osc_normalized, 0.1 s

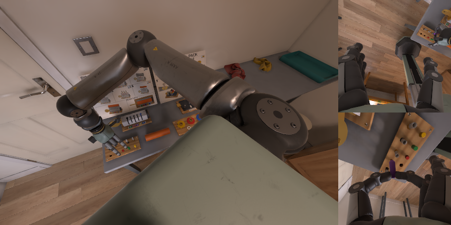R 469 43 98, -4 2 -100, -98 -21 3, 6, tips 0 -15 129, 23 78 145, 0 8 130, -23 78 145. L 454 322 430, 0 0 -100, 0 -100 0, 126, tips 0 76 145, 23 -74 147, 0 -74 147, -23 -74 147. Base. Head -41 56. Camera 109 -45 691, 42 -37 -83, -66 -75 0

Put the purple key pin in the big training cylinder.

[0.028, -0.050, 0.016, 0.065, 0.014, -0.083, 1.00, 0.000, 0.000, 0.000, 0.000, 0.000, 0.000, 0.000, 0.000, 0.000, 0.000, 0.000, 0.000, 0.000, 0.000, 0.000, 0.000, 0.000, 0.000, -1.00, 0.000, 0.000, 0.000, 0.000, 0.000, 0.000, 0.000, 0.000, 0.000, 0.000, 0.000, 0.000, 0.000, 0.000, 0.000, 0.000, 0.000]
